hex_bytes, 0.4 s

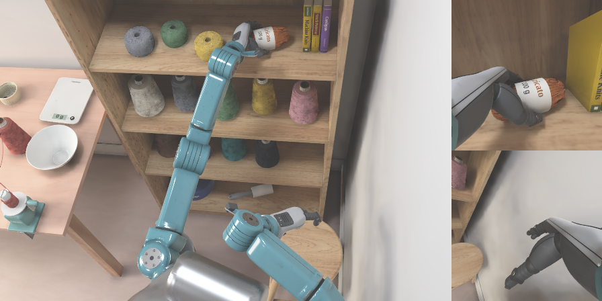R 38 1124 455, 12 99 6, 90 -14 42, 96, tips 15 -12 123, 21 106 124, 4 106 125. L -11 1042 1028, 58 73 37, 20 31 -93, 56, tips 16 -11 124, 22 -83 126, 4 -82 125. Camera 2183, -10 84 53, 99 12 0

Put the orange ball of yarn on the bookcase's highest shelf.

80080080080080080000080080080080080080080080080082A7E77C78008008008F58008008007F87F0801800803810
